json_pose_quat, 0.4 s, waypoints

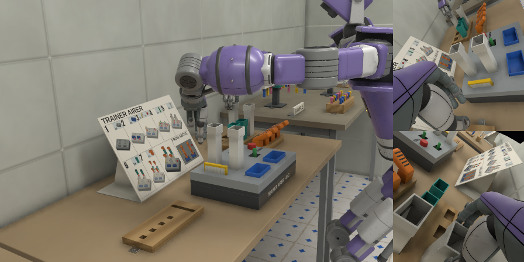R 547 -429 160, 0 0 -100, 34 94 0, 54, tips 15 12 124, 24 82 125, 7 82 125, -10 40 66. L 531 366 243, 0 0 -100, -19 98 0, 20, tips 15 -29 124, 23 -64 126, 6 -64 125, -10 -40 66. Base. Camera 299 1413 563, 22 -94 -27, -98 -22 -4
{"right": {"position": [0.547, -0.429, 0.160], "rotation": [0.000, 0.171, 0.985, 0.000], "gripper": 0.054, "thumb": [0.015, 0.012, 0.124], "index": [0.024, 0.082, 0.125], "middle": [0.007, 0.082, 0.125], "ring": [-0.010, 0.040, 0.066]}, "left": {"position": [0.531, 0.366, 0.243], "rotation": [0.001, -0.094, 0.996, 0.000], "gripper": 0.020, "thumb": [0.015, -0.029, 0.124], "index": [0.023, -0.064, 0.126], "middle": [0.006, -0.064, 0.125], "ring": [-0.010, -0.040, 0.066]}, "base": [0.000, 0.000, 0.000]}

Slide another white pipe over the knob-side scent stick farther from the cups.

{"right": {"gripper": 0.040, "thumb": [0.015, 0.019, 0.124], "index": [0.024, 0.073, 0.125], "middle": [0.007, 0.073, 0.125]}, "left": {"middle": [0.006, -0.065, 0.126]}}
